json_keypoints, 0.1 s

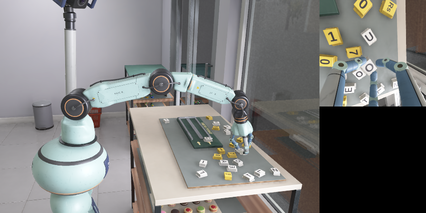R 740 -117 67, 24 8 -97, 73 -67 12, 30, tips 0 -26 147, 14 8 144, -21 15 147. Base. Camera 117 -1214 658, 18 93 -31, 98 -19 1
{"arm": {"points": [711.4, -126.7, 183.4, 721.6, -100.6, 64.1, 758.0, -133.8, 70.2], "thumb": [0.0, -25.7, 146.7], "index": [14.3, 8.4, 144.0], "middle": [-21.2, 15.4, 146.8]}, "base": [0.0, 0.0, 0.000]}

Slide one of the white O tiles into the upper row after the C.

{"arm": {"points": [688.7, -86.0, 185.4, 691.0, -55.3, 68.2, 723.5, -67.2, 70.8], "thumb": [0.0, -19.9, 144.7], "index": [14.3, 8.5, 143.9], "middle": [-16.3, 7.6, 144.0]}}
